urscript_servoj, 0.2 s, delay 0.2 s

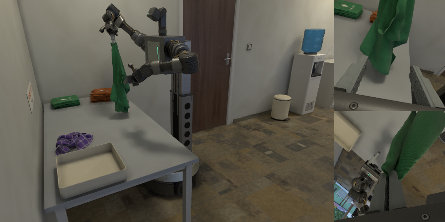R joints 136 28 -96 112 -50 37 53, 431 -33 1347, 6 52 -85, -55 -69 -46, 3. L joints 76 72 -88 123 -26 31 62, 413 205 1105, 0 -92 -38, -100 0 0, 66. Torso joints 811. Base. Camera 893 1627 1454, -44 -82 -36, -88 48 -2
servoj([2.3729, 0.4901, -1.6777, 1.9480, -0.8686, 0.6481, 0.9212]) # right
rq_move(249) # right
servoj([1.3248, 1.2642, -1.5374, 2.1504, -0.4616, 0.5432, 1.0881]) # left
rq_move(103) # left
set_torso([0.811])
set_base([0.000, 0.000, 0.0000])

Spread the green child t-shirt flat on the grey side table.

servoj([2.4266, 0.4451, -1.7311, 1.9337, -0.8708, 0.6650, 0.6763]) # right
rq_move(255) # right
servoj([1.3233, 1.2650, -1.5382, 2.1501, -0.4607, 0.5435, 1.0860]) # left
set_base([0.000, 0.000, -0.0002])
